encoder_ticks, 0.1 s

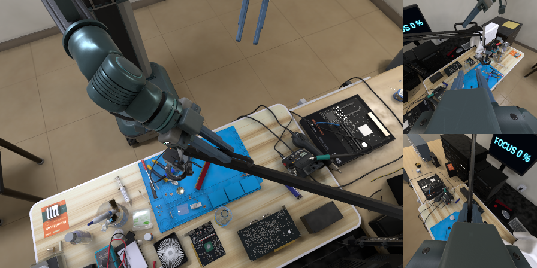R joints -11 208 216 35 -54 -49, 978 125 530, 49 56 -66, 75 -66 -1, 10. L joints 24 77 114 51 -68 -73, 742 297 549, 64 -50 -59, -62 -79 0, 29. Torso joints 950. Camera 1109 24 981, -38 15 -91, 40 91 -2
1920,208,216,2441,1439,1493,10,2327,77,114,2627,1274,1214,29,950

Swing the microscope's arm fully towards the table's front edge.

1904,201,209,2415,1460,1535,8,2327,77,114,2627,1274,1214,29,950
